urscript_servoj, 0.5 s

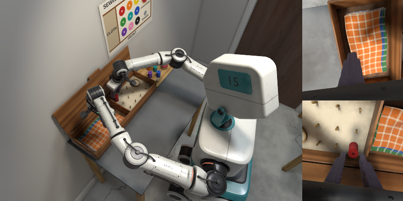R joints 105 14 -98 57 -88 86 -124, 644 -121 104, 25 -6 -97, 23 97 0, 35. L joints 104 8 -89 46 99 -102 -65, 591 95 131, 0 0 -100, 97 -24 0, 0. Torso joints 205. Base. Camera 200 529 1107, 19 -55 -81, -94 -34 1
servoj([1.8316, 0.2394, -1.7042, 0.9946, -1.5370, 1.5010, -2.1567]) # right
rq_move(185) # right
servoj([1.8217, 0.1348, -1.5607, 0.7954, 1.7211, -1.7765, -1.1317]) # left
rq_move(255) # left
set_torso([0.205])
set_base([0.000, 0.000, 0.0000])

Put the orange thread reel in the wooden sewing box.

servoj([1.8823, 0.4579, -1.6914, 1.1772, -1.5313, 1.5400, -2.1949]) # right
servoj([1.8216, 0.1325, -1.5605, 0.7902, 1.7203, -1.7767, -1.1347]) # left
set_base([0.000, 0.000, 0.0002])
